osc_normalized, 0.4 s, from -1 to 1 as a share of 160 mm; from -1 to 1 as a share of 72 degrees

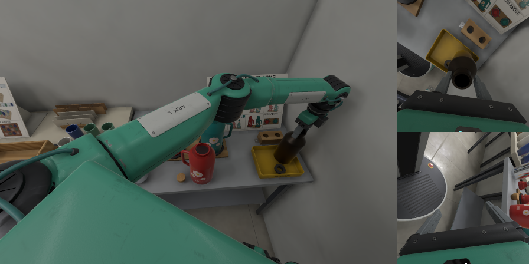R 219 -61 -6, -5 74 -68, 32 65 69, 110. L 705 -140 206, -1 0 -100, 85 -53 -1, 54. Base. Head 27 50. Camera 123 33 736, 57 29 -77, 45 -89 0

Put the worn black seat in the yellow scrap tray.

[0.000, 0.000, 0.000, 0.000, 0.000, 0.000, -1.00, -0.003, 0.008, 0.130, 0.000, 0.000, 0.000, 0.02, 0.000, 0.000, 0.000, 0.000, 0.000]
